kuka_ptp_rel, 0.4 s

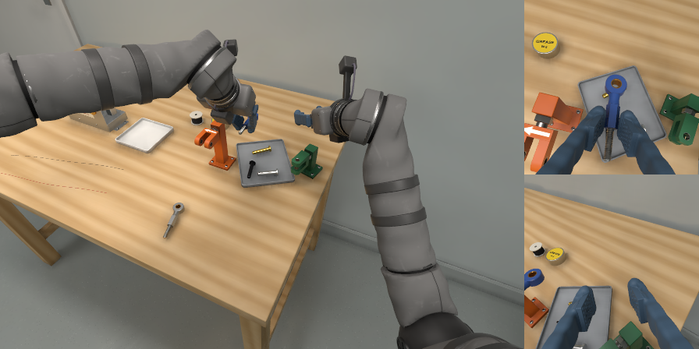R joints 28 5 -6 105 165 88 -27, 709 -187 976, 83 17 -53, 19 -98 0, 38. L joints 91 14 -99 76 -128 64 -153, 713 -37 964, 51 -25 -82, -44 -90 0, 15. Camera 136 -12 1384, 70 -8 -71, -11 -99 0

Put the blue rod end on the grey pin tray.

R: PTP_REL {A1 2.34, A2 -11.31, A3 24.87, A4 0.73, A5 1.05, A6 14.62, A7 -39.31}
L: PTP_REL {A1 -6.84, A2 -9.25, A3 0.49, A4 -15.95, A5 2.56, A6 -6.89, A7 -7.24}
L: GRIP(0.1)
